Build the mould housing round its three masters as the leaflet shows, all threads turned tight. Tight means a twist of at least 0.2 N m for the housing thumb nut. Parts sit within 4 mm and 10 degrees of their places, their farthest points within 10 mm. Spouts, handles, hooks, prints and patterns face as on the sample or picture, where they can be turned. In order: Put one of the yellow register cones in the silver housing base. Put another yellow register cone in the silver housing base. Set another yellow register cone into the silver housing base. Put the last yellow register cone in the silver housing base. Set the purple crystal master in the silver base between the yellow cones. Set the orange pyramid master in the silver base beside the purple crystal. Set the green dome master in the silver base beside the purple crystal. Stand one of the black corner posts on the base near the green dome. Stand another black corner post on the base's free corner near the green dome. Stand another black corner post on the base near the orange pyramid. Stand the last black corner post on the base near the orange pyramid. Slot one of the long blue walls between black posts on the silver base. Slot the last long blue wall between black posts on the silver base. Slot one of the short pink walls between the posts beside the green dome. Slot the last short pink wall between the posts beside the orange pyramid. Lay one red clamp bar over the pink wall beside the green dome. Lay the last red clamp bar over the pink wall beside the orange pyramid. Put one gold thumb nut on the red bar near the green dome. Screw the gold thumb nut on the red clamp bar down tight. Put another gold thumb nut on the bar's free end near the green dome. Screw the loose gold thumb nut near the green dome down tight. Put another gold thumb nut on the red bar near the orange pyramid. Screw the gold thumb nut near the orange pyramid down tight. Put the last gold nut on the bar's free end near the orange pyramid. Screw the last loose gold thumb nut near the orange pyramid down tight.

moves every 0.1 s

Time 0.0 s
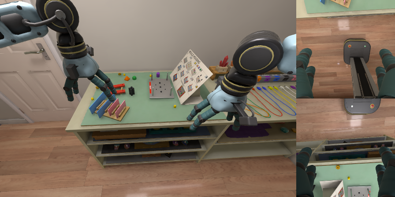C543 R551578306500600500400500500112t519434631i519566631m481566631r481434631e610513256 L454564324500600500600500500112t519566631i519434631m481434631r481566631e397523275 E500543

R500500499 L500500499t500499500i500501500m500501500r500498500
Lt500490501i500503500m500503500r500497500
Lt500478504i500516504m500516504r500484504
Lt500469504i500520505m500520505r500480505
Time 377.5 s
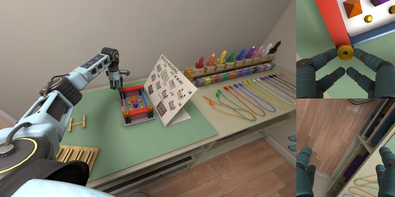C545 R619583277500600500424500565112t519434631i519566631m481566631r481434631e617524200 L451622396500600500494500400023t519519631i519480631m481491628r481509628e427569323 E527545

Lt500493498i500510497r500502501
Lt500495498i500507498m500499500
Lt500498499i500502499r500500499
L500499498500495500500t500501500i500499500r500500499
L500499494501475500500t500503500i500497500m500497500r500502500e497506499
L501499491501453500500t500504500i500495500m500496501r500505501
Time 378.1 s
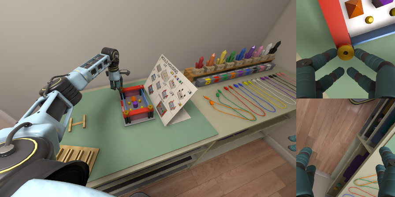C545 R619583277500600500424500565112t519434631i519566631m481566631r481434631e617524200 L451622395500600500503500400027t519521631i519478631m481490628r481510628e426569323 E527545

L503499489501437500500i500496500
L505499489500431499500t500501500i500499500m500493501r500507501
L507499490500429499500i500501500m500492502r500508502
L509500492500429499500m500492502r500507502
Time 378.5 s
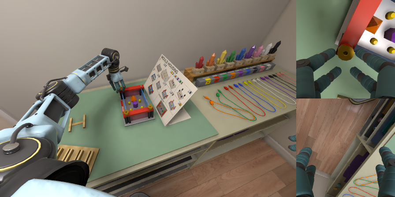C545 R619583277500600500424500565112t519434631i519566631m481566631r481434631e617524200 L453622392500600500574500433032t519524631i519476631m481483629r481517629e423571321 E527545

L510500494500429500500m500494502r500506502
L511500496500429500500m500496501
L511499499500429500500
L511499501500429500500m500498500
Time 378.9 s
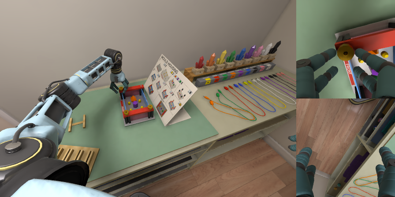C545 R619583277500600500424500565112t519434631i519566631m481566631r481434631e617524200 L456622391500600500600500504031t519524631i519476631m481478631r481522631e425573321 E527545

L510499504500429500500r500501500
L509499506501429500500e518506504
L507499508501429500500
L505500509501429500500
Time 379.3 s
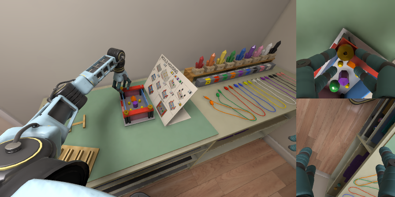C545 R619583277500600500424500565112t519434631i519566631m481566631r481434631e617524200 L460622393500600500552500585031t519524631i519476631m481476631r481523631e430575322 E527545

L503500509500429500500
L500499510500429500500
L497499510500429500500
L495499509501429500500
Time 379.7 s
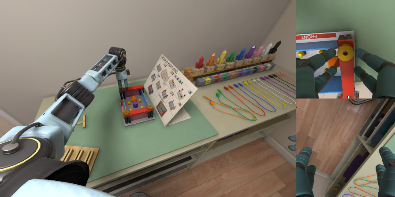C545 R619583277500600500424500565112t519434631i519566631m481566631r481434631e617524200 L461622396500600500478500598031t519524631i519476631m481476631r481524631e436574324 E527545

L493499507501429500500
L491499506501429500500
L489499504501429500500
L489500502500429500500
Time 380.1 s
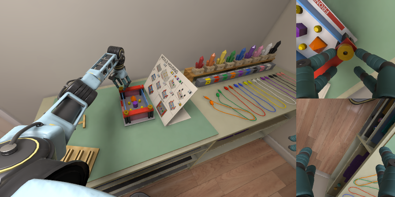C545 R619583277500600500424500565112t519434631i519566631m481566631r481434631e617524200 L458622400500600500406500535031t519524631i519476631m481476631r481524631e439573325 E527545

L488500499500429500500
L489499497500429500500e500506497
L489499494500429500500
L491499493500433500500
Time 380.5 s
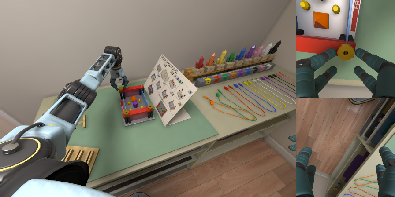C545 R619583277500600500424500565112t519434631i519566631m481566631r481434631e617524200 L454622400500600500408500460031t519524631i519476631m481476631r481524631e438574324 E527545

L493500494500453500500
hold
hold
hold
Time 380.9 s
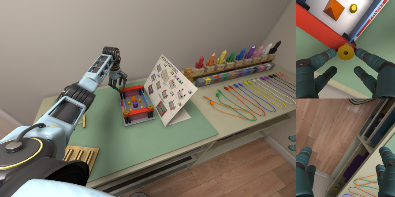C545 R619583277500600500424500565112t519434631i519566631m481566631r481434631e617524200 L452622398500600500440500420031t519524631i519476631m481476631r481524631e437576324 E527545

L500499498
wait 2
Lt500495500i500505500m500504500r500495500
L500500499501505500500
L503500502501525500500t500495500i500505500m500504500r500495500
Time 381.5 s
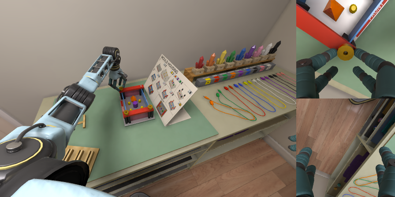C545 R619583277500600500424500565112t519434631i519566631m481566631r481434631e617524200 L452622398500600500440500420027t519521631i519478631m481478631r481522631e436576323 E527545

L506499504500547500500t500498499i500503499r500498499
L508499504500562500500t500494498i500509497m500507498r500493498
L510499503500568500500t500490496i500515494m500512495r500488495
L511499500500571500500t500489496i500517494m500513495r500487495
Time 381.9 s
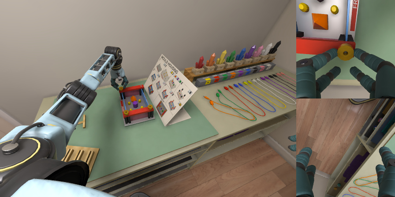C545 R619583277500600500424500565112t519434631i519566631m481566631r481434631e617524200 L455622400500600500403500475024t519520631i519480631m481485629r481514629e438573325 E527545

L511499498500571500500t500488496i500517494m500510496r500489496
L511499495501571500500r500494498
L510499493501571500500m500503499r500497499
L508499491500571500500i500517494e496504498
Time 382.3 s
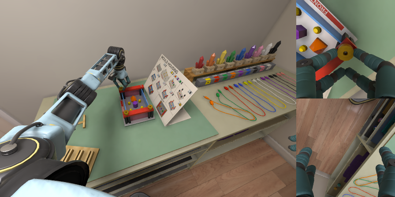C545 R619583277500600500424500565112t519434631i519566631m481566631r481434631e617524200 L458622399500600501413500549023t519519631i519480631m481493626r481506626e438573325 E527545

L506499489500571501500e493505497
L504499488500571500500e491505497
L502499487500571500500t500490497m500502500r500499500
L499499487500571500500
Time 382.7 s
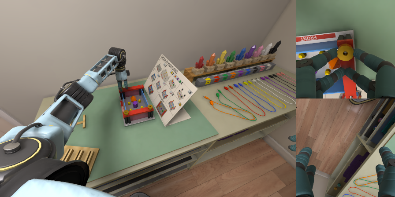C545 R619583277500600500424500565112t519434631i519566631m481566631r481434631e617524200 L461622396500600501493499600023t519519631i519480631m481493627r481506627e434575323 E527545

L496499487500571501500
L494499488500571501500i500515495m500501500
L492499490500570500500t500491497m500499500r500499500
L490499492500570500500i500513496r500501500
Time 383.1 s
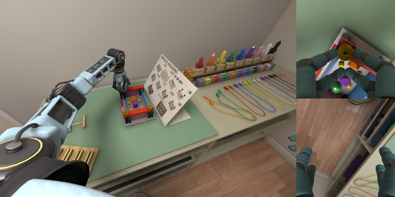C545 R619583277500600500424500565112t519434631i519566631m481566631r481434631e617524200 L459622392500600501572500569023t519519631i519480631m481492627r481507627e427574322 E527545

L489499494500570500500m500499500
L488499496500571500500t499492498m500499500
L488499499500571501500
L488499501500571501500t500491497i500514495m500501500r500499500
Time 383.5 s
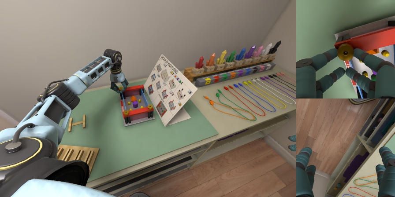C545 R619583277500600500424500565112t519434631i519566631m481566631r481434631e617524200 L456622391500600501599500489023t518520631i519480631m481491627r481507627e423573320 E527545

L489499503500571500500
L490499505500571500500
L492499508500571500500
L494499509500571501500
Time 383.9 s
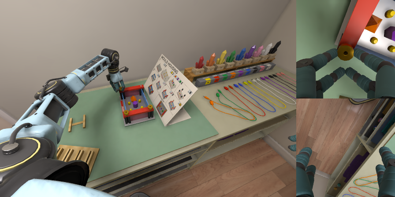C545 R619583277500600500424500565112t519434631i519566631m481566631r481434631e617524200 L453622392501600500564500423023t519519631i519480631m481492627r481507627e423570321 E527545

L496499509500567501500
L498499506500547500500i500513496m500499500r500501500
hold
L499499500501507500500
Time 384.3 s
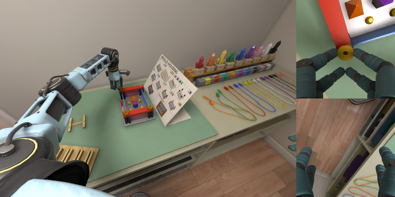C545 R619583277500600500424500565112t519434631i519566631m481566631r481434631e617524200 L451622395500600500496500400023t519519631i519480631m481491627r481508627e426569322 E527545

hold
Li500514495m500501499r500499499
Lt500493498i500511496
L500499499500499500500t500498499i500504499m500501500r500499500
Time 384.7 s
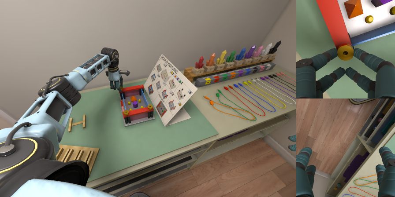C545 R619583277500600500424500565112t519434631i519566631m481566631r481434631e617524200 L451622395500600501495501400024t519520631i519480631m481492627r481507627e426569322 E527545

L500499498500495500500t500501500i500499500m500498501r500502501
L500499495500476500500t500503500i500497500m500496501r500504501
L501499492500456500500t500503500i500496500m500495501r500505501e497507497
L502499490500441500500
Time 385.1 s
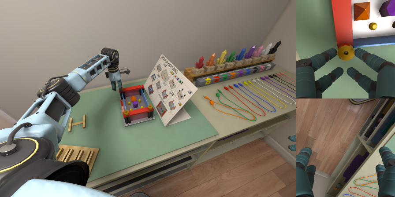C545 R619583277500600500424500565112t519434631i519566631m481566631r481434631e617524200 L452622394500600501529501404030t519523631i519477631m481488628r481511628e425570322 E527545

L504499489500435500500i500499500m500494501r500507501
L507499490500433500500m500492502r500509502
L508500492500433499500m500492502r500509502
L510500494500433499500m500493502r500507502
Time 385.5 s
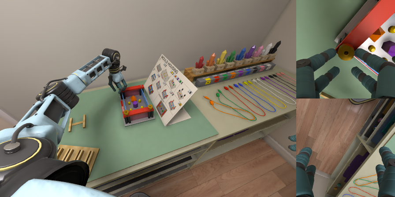C545 R619583277500600500424500565112t519434631i519566631m481566631r481434631e617524200 L454622391500600500590500456032t519524631i519476631m481480630r481520630e423572321 E527545

L510500496500433499500
L511499498500433500500r500503501
L510499500500433500500
L510499502500433500500
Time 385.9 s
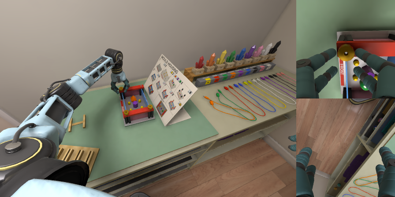C545 R619583277500600500424500565112t519434631i519566631m481566631r481434631e617524200 L457622391500600500596500527031t519524631i519476631m481477631r481523631e425573321 E527545

L509499504500433500500
L508499506500433500500
L506499508500433500500e520503505
L504500509501433500500
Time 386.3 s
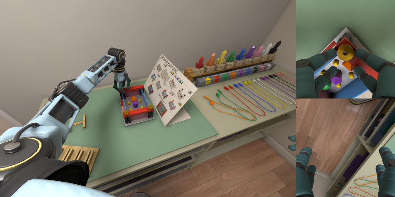C545 R619583277500600500424500565112t519434631i519566631m481566631r481434631e617524200 L460622394500600500536500593031t519524631i519476631m481477631r481523631e431574323 E527545

L501500509501433500500
L499500509500433501500
L497499509500433500500
L495499509500433500500
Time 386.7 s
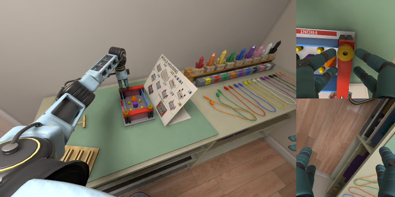C545 R619583277500600500424500565112t519434631i519566631m481566631r481434631e617524200 L460622397500600500455500590031t519524631i519476631m481477631r481523631e436574324 E527545

L493499508501433500500
L492499506501433500500
L491499503500437500500
L493499501500456500500
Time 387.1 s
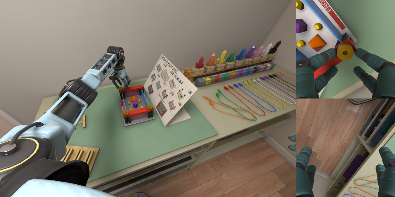C545 R619583277500600500424500565112t519434631i519566631m481566631r481434631e617524200 L457622400500600500405500531031t519524631i519476631m481477631r481523631e439572325 E527545

hold
hold
L500499499500499500500
hold
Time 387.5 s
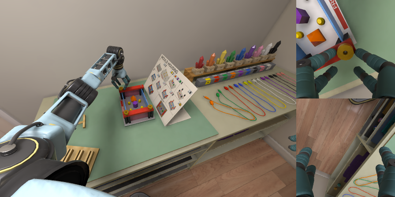C545 R619583277500600500424500565112t519434631i519566631m481566631r481434631e617524200 L457622400500600500402500520031t519524631i519476631m481477631r481523631e439572325 E527545

hold
hold
L500500498500501500500t499495500i500505500m500504500r500496500
L500500497500506500500t499490500
L504500496500526500500t500496500i500505500m500504500r500496500
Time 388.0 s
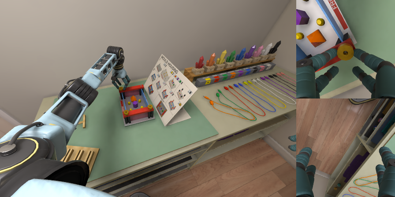C545 R619583277500600500424500565112t519434631i519566631m481566631r481434631e617524200 L457622400500600500403500525025t518519631i519478631m481480631r481520631e439572325 E527545

L507500494501548500500t500501500i500500499m500504500r500496500
L509500492500564500500i500500499m500504500r500496500e497505498
L508500490500570500500m500504500r500496500e494506497
L506500489500572500500t500494498i500507498m500505498r500494498e492505497
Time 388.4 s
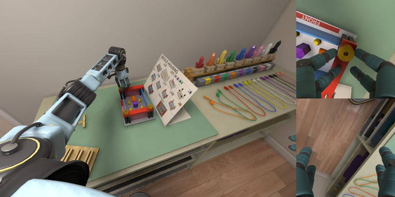C545 R619583277500600500424500565112t519434631i519566631m481566631r481434631e617524200 L460622398500600500447500585027t519522631i519479631m481484631r481516631e437573325 E527545

L504499488500572500500t500484495i500522492m500519492r500481492
L501499486500573500500t500476489i500534482m500530482r500470482
L498499486500571500500t500474487i500537479m500529481r500471481
L497499488500560500500t500473487i500537479m500524484r500476484
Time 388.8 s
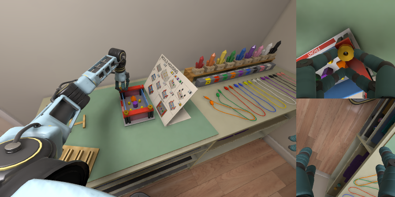C545 R619583277500600500424500565112t519434631i519566631m481566631r481434631e617524200 L461623393500600501532499595021t519519630i519481630m481495626r481505626e432575322 E527545

L496499491499547500500t500474488
L496499493499538500500
L496499494500535500500
L495499494500534500500
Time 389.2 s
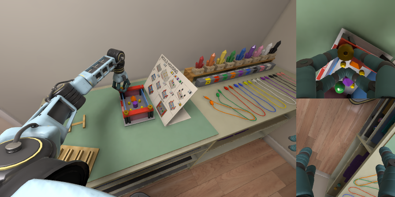C545 R619583277500600500424500565112t519434631i519566631m481566631r481434631e617524200 L459623391500600500573500568021t519518630i519481630m481495626r481505626e428574322 E527545

L495499495500534500500
L494499495500534500500
L494498496500534500500
L494499496500534500500
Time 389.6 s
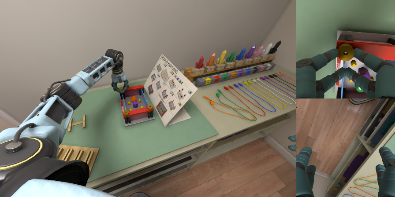C545 R619583277500600500424500565112t519434631i519566631m481566631r481434631e617524200 L458623390500600500595500532021t519519630i519481630m481495626r481505626e425574321 E527545

L494499497500534500500
L494499497500534500500
L493498498500534500500
L494498499500534501500
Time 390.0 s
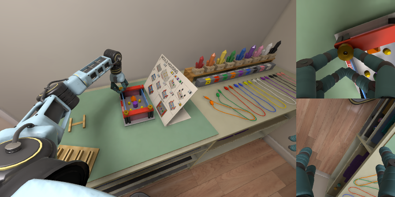C545 R619583277500600500424500565112t519434631i519566631m481566631r481434631e617524200 L456623390500600500599500490021t519518630i519481630m481495626r481505626e423573320 E527545

L494499500500535500500
L494499500500535500500
L494499501500535500500i501538478
L494499501500534500500
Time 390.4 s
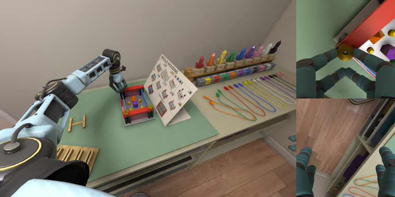C545 R619583277500600500424500565112t519434631i519566631m481566631r481434631e617524200 L454623391500600500586500449021t519518630i519481630m481495626r481505626e423572320 E527545

L495499502500533500500
L496499501500527500500
L500499498500494500500
hold
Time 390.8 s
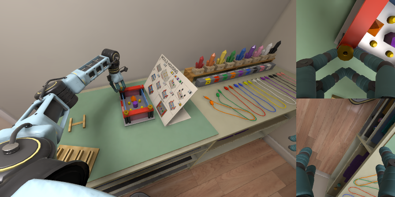C545 R619583277500600500424500565112t519434631i519566631m481566631r481434631e617524200 L453623391500600500577500436021t519518630i519481630m481495626r481505626e423571321 E527545

hold
L500499498
hold
L499499499500503500500
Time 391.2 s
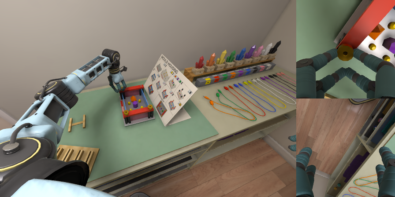C545 R619583277500600500424500565112t519434631i519566631m481566631r481434631e617524200 L453623391500600500580500441021t519518630i519481630m481495626r481505626e423571320 E527545

L498499500500514500500
L496499501500526500500
L495498502500533500500
L495498503500533500500
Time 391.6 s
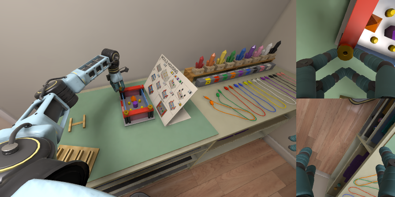C545 R619583277500600500424500565112t519434631i519566631m481566631r481434631e617524200 L452622392500600500559500419021t520518630i519481631m481495626r481505626e423570321 E527545

L497498502500523500500
Li501538477
Li501538477
Lt498475488i501538477
Li502538477
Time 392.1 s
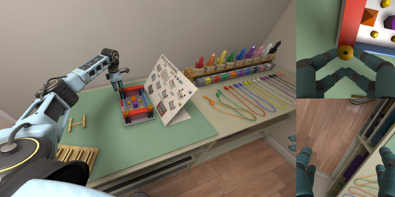C545 R619583277500600500424500565112t519434631i519566631m481566631r481434631e617524200 L452622393500600500547500412022t519519630i519481631m481495626r481505626e423570321 E527545

Lt499482493i501529486m500517490r500483490
Lt500494498i500509497m500505497r500495497
Lt501501500i500499500m500499500r500501500
Lt500503500i500497500m500497500r500503500
Lt500505500i500495500m500494501r500506501
Lt499508500i500491500m500485503r500515503
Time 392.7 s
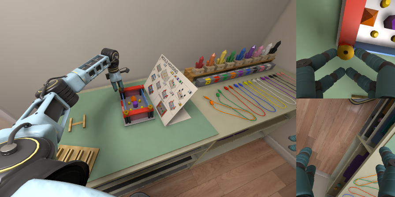C545 R619583277500600500424500565112t519434631i519566631m481566631r481434631e617524200 L452622393500600500547500412028t520522631i519478631m481492627r481508627e424570321 E527545

Lt499506500i500494500m500484503r500516503
Lt499502500i500498500m500487503r500513503
Lm500492502r500508502
Lm500495501r500505501
